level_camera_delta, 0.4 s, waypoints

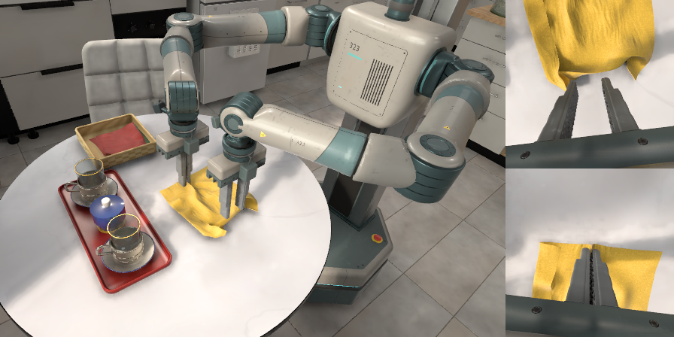R -118 661 707, 0 100 0, 72 0 69, 2. L 17 607 567, 0 100 0, 72 0 69, 36. Camera 1409, 7 64 76, 99 -11 0

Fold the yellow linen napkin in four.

R496499505501500500503 L497500503
